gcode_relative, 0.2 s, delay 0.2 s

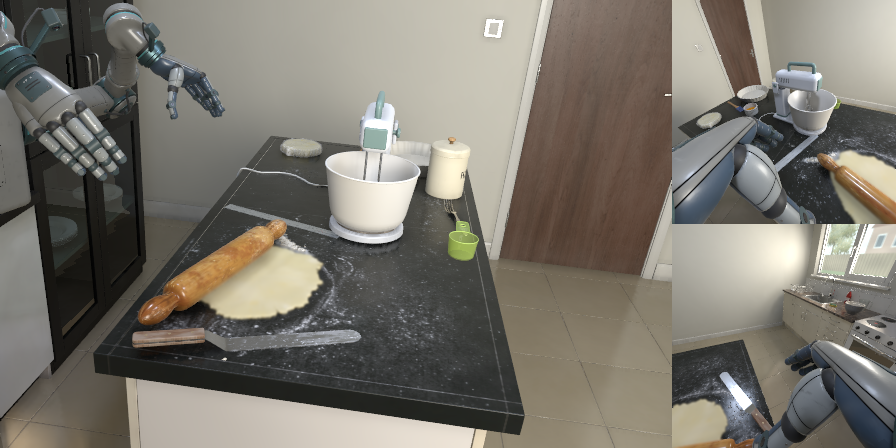R 535 -62 335, 25 50 -83, 90 -44 1, 93, tips 15 -10 122, 21 103 119, 4 105 123, -13 105 119, -28 101 98. L 354 379 275, 48 -21 -85, -34 -94 4, 93, tips 15 10 122, 21 -103 119, 4 -105 123, -13 -106 119, -28 -102 98. Camera 1179 -668 616, -38 83 -41, 89 44 8

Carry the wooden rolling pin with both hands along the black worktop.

T1 G91 G1 X-1.0 Y2.7 Z-7.1 A-0.3 B-0.6 C0.5 S75.9
T1 M100 (thumb) 0.0 11.0 0.0
T1 M100 (index) 0.0 -10.0 3.0
T1 M100 (middle) 0.0 -11.0 0.0
T1 M100 (ring) 0.0 -11.0 0.0
T1 M100 (little) 0.0 -7.0 4.0
T2 G91 G1 X9.3 Y-7.8 Z-3.2 A1.9 B0.7 C-1.5 S80.9
T2 M100 (thumb) 0.0 -11.1 2.0
T2 M100 (index) 0.0 4.2 2.1
T2 M100 (middle) 0.0 2.1 1.0
T2 M100 (ring) 0.0 5.3 0.1
T2 M100 (little) 0.0 3.2 2.1
